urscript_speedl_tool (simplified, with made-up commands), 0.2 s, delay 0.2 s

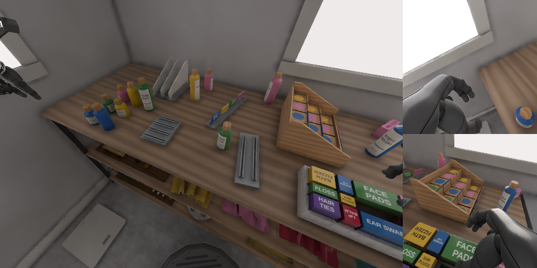R 499 362 156, -44 87 20, 41 0 91, 65, tips 15 7 124, 24 87 125, 6 87 125, -10 40 66, -21 39 59. L -554 277 425, 8 98 20, 93 0 -37, 42, tips 15 -18 125, 24 -75 125, 6 -75 125, -10 -40 66, -21 -39 60. Base. Head -6 40. Camera 490, 1 74 68, 100 -1 0

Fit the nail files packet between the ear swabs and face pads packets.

right: speedl(in_tool([-0.008, 0.006, 0.002, 0.00, 0.00, 0.00]), a=5)
right: rq_move(80)
right: set_thumb([0.000, 0.000, 0.000])
right: set_index([0.000, 0.000, 0.000])
right: set_middle([0.000, 0.000, 0.000])
right: set_ring([0.000, 0.000, 0.000])
right: set_little([0.000, 0.000, 0.000])
left: speedl(in_tool([0.007, 0.007, -0.002, 0.00, 0.00, 0.00]), a=5)
left: rq_move(144)
left: set_thumb([0.000, 0.000, 0.000])
left: set_index([0.000, 0.000, 0.000])
left: set_middle([0.000, 0.000, 0.000])
left: set_ring([0.000, 0.000, 0.000])
left: set_little([0.000, 0.000, 0.000])
set_base([-0.038, -0.134, -0.22])
set_head([0.00, 0.00])
